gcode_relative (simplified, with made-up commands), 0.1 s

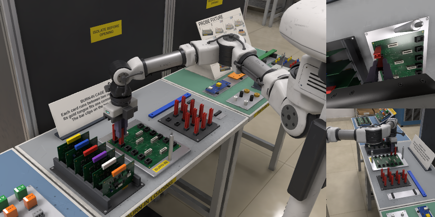R 709 271 71, 1 1 -100, 27 -96 -1, 14. Base. Camera -121 686 737, 70 -49 -52, -55 -83 5

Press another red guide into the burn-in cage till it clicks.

G91 G1 X0.0 Y0.0 Z0.0 A0.0 B0.0 C0.0 S28.5
